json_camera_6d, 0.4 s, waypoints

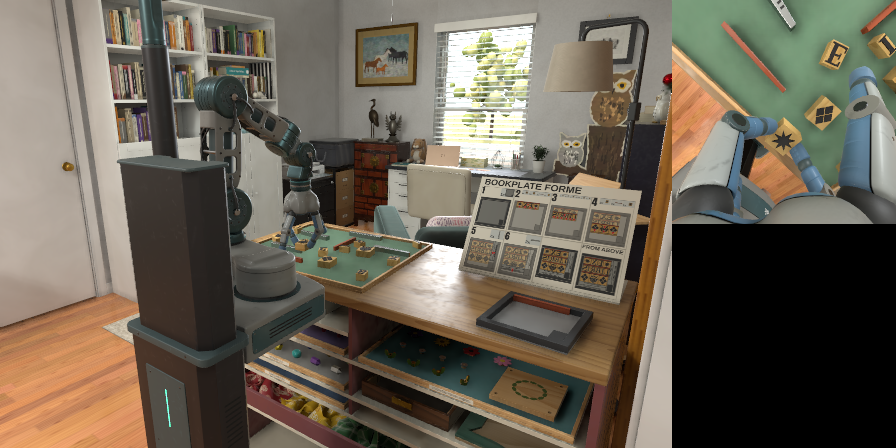R -97 53 1382, 3 96 29, 85 13 -51, 30, tips 0 -25 157, 110 0 149, 0 24 157, -105 0 152. Base. Camera 500, -1 -97 -26
{"arm": {"position": [-0.097, 0.053, 1.382], "rotation": [0.524, -0.262, 0.810, 0.851, 0.131, -0.508], "gripper": 0.030, "thumb": [0.000, -0.025, 0.157], "index": [0.110, 0.000, 0.149], "middle": [0.000, 0.024, 0.157], "ring": [-0.105, 0.000, 0.152]}, "base": [0.000, 0.000, 0.000]}

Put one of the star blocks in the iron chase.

{"arm": {"position": [0.008, 0.063, 1.328], "rotation": [0.276, -0.281, 0.919, 0.961, 0.064, -0.269], "gripper": 0.015, "thumb": [0.000, -0.021, 0.156], "index": [0.106, 0.000, 0.151], "middle": [0.000, 0.017, 0.155], "ring": [-0.105, 0.000, 0.152]}, "base": [0.000, 0.000, 0.000]}
